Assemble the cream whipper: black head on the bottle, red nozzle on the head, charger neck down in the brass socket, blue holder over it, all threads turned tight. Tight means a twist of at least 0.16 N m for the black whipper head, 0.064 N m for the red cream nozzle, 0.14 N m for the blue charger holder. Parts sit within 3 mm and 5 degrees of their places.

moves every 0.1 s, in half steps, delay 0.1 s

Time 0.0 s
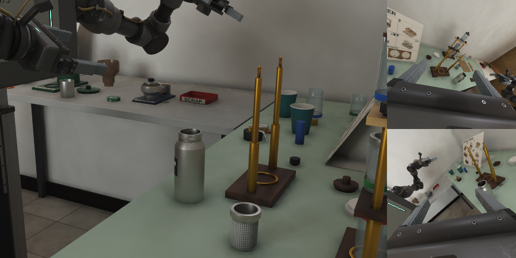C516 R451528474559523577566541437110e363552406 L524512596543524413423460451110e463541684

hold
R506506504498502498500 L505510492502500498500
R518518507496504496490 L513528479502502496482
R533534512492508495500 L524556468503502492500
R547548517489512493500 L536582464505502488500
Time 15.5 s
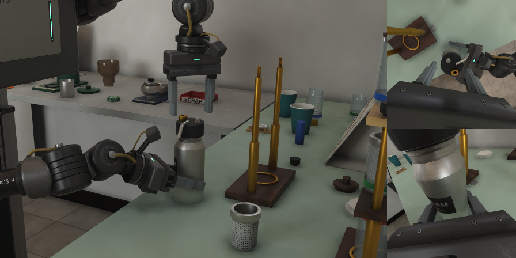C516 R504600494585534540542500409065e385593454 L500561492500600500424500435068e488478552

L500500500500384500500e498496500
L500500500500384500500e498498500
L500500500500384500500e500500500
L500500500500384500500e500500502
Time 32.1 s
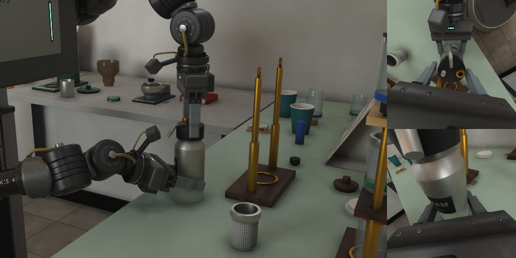C516 R504600494585534539542500409065e385593454 L500571492500600500482500598068e485476549

L498440500500474500500
L500448500500440500500
L500482500500408500500
L502500500500390500500
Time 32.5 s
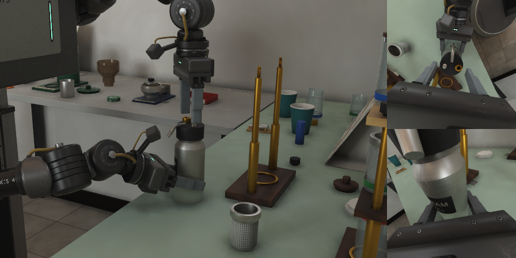C516 R504600494585534539542500409065e385593454 L500563492500600500445500583068e485473551

L502502500500388500500
L500500500500390500500
L500500500500388500500
L500500502500388500500e508514501
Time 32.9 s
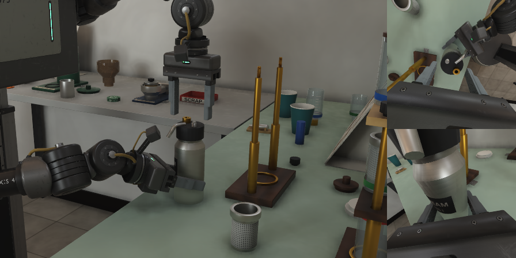C516 R504600494585534539542500409065e385593454 L500563492500600500404500527068e488478551

L500500502500388500500e500500502
L500500500500388500500e498498500
L498500500500388500500e500500500
L500500500500390500500e500498500
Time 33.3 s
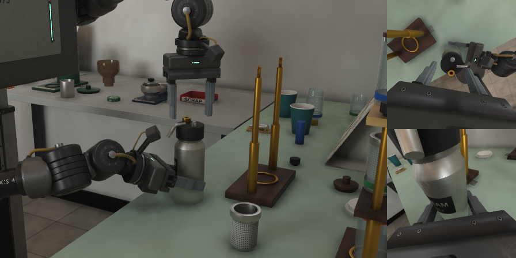C516 R504600494585534539542500409065e385593454 L500563492500600500419500441068e488478551

L500500500500388500500e500502500
L500500500500388500500e500502500
L500500500500388500500e500500502
L500500500500388500500e500500502
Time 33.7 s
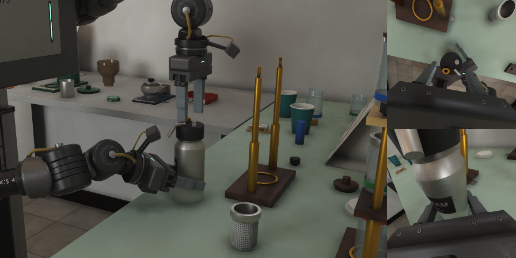C516 R504600494585534539542500409065e385593454 L500563492500600500477500403068e488479551

L500500500500388500500e500500500
L500500500500388500500e498496500
L500504500500392500500
L500526500500418500500
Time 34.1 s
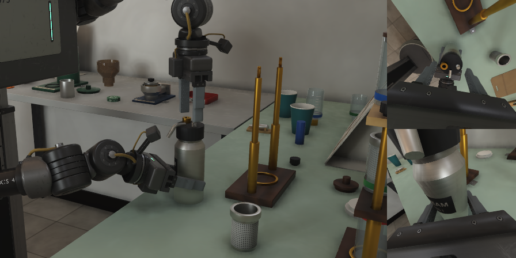C516 R504600494585534539542500409065e385593454 L500563492500600500561500421068e488479551

L500548502500446502500
L500544502500474500500
L500526500500492500460
L498510500500500500460
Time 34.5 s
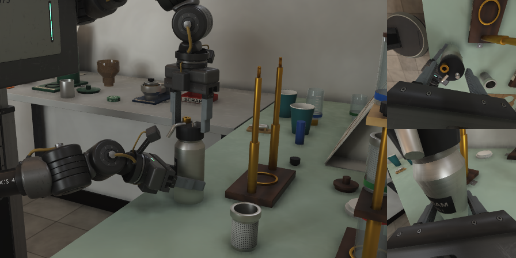C516 R504600494585534539542500409065e385593454 L500571492500600500579500439068e491486551

L500502500500500500460
L500500500500500500490
L500500500500508500490
L500500500500546500490e494484500
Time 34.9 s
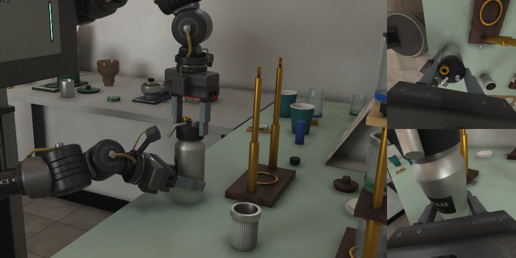C516 R504600494585534539542500409065e385593454 L500571492500600500579500439059e491486551

L500500500500588500500
L500500500500608500500
L500500500500612500500
L500500500498614500500
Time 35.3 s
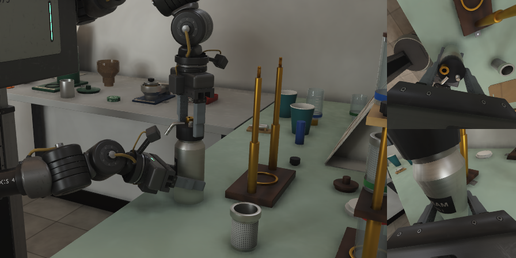C516 R504600494585534539542500409065e385593454 L500572492500600500530500405059e489481550

L500500500498614498500e484470495
L500500500500614500500
L500500500500614500500e492488499
L500500500500612500500e502502502
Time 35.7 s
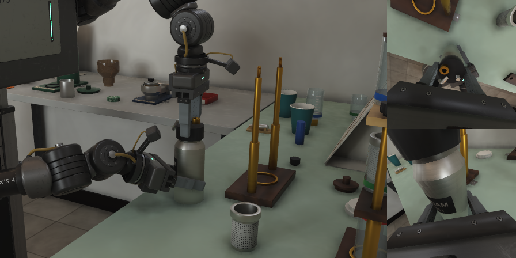C516 R504600494585534539542500409065e385593454 L500572492500600500441500419059e486477549

L500500500498610500500e504502502
L500500500498612500500e502500502
L500500500500612500500e500500502
L500500500500614500500e500500500
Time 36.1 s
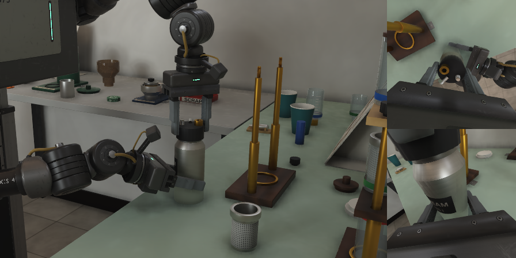C516 R504600494585534539542500409065e385593454 L500572492500600500403500477059e486477549

L500500500500614500500e502500502
L500500500500612500500e502502502
L500500500500612500500
L500500500500598500500e500500502
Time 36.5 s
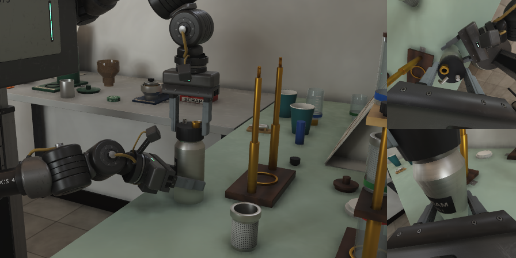C516 R504600494585534539542500409065e385593454 L500572492500600500416500555059e486477549

L500500500500580500500
L502500500500562500500e502502502
L500500500500546500500
L500500500500532500500e504506502
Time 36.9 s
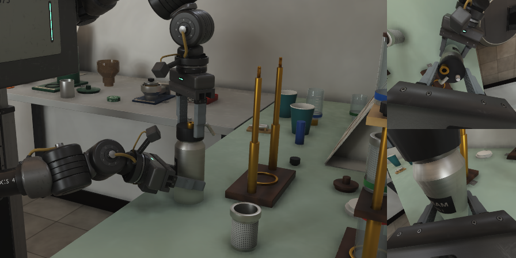C516 R504600494586534539542500409065e385593454 L500572492500600500456500590059e486477549

L500500500500524500500
hold
hold
L500500500500502500500
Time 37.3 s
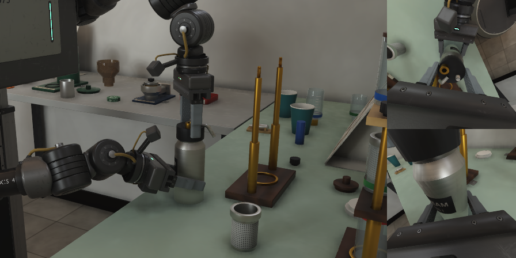C516 R504600494586534539541500409065e385593454 L500572492500600500468500595059e486477549

hold
L500500500500504500500
L500500500500510500500
L500500500500514500500
L500500500500512500500
